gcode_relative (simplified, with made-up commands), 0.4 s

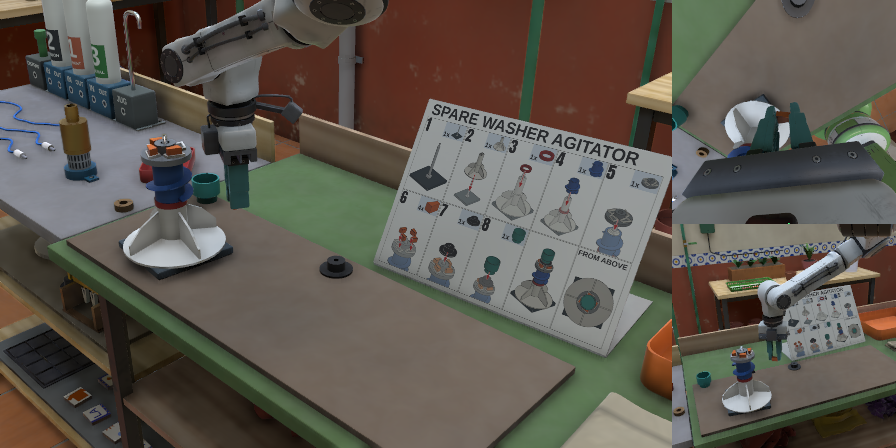R 702 81 138, 1 0 -100, -48 -88 0, 19. Base. Camera 39 -763 635, 64 62 -46, 69 -72 1

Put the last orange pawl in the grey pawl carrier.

G91 G1 X-3.0 Y33.2 Z91.3 A-0.1 B0.1 C10.8 S0.2
